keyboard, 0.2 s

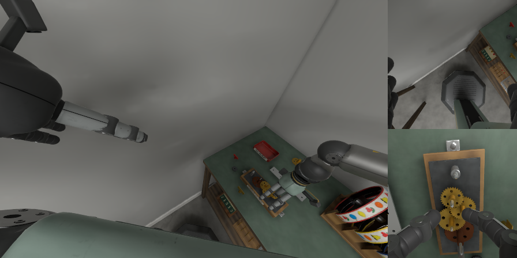R 396 636 189, 0 100 0, -86 0 -50, 24, tips 0 -22 145, 23 103 129, 0 19 146, -23 103 129. L -163 158 140, 6 91 42, 99 0 -15, 126, tips 0 76 145, 23 -74 147, 0 -74 147, -23 -74 147. Base. Camera 751, 0 74 67, 100 0 0

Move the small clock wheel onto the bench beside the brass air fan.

R> f12
